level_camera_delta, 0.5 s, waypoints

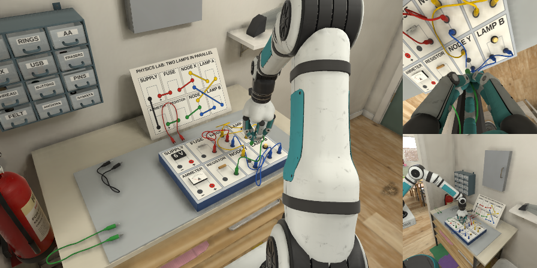R 188 638 771, 0 100 -1, 67 -1 -74, 1, tips 0 -8 146, 9 -2 147, 5 8 148, -5 7 147, -8 -2 146. Base. Camera 811, 1 63 77, 100 -1 0

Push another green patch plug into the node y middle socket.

R500539500501503500499t500516489i486503491m488487489r508488492l515506489 B500500500
